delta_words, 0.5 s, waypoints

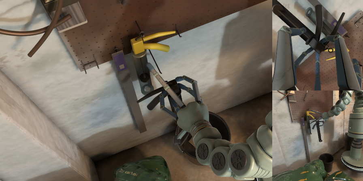R 3 859 473, -32 34 88, 5 -92 38, 146, tips 0 -73 192, 24 -8 190, 84 116 167, -13 18 188, -19 -6 189. Camera 1821, -12 87 47, 99 14 0

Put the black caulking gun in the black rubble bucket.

R right 51 down 65 near 14 tipnear 4 ccw 4 tipright 3 close 15t500500500i482505494m500500500r506495498l511502496
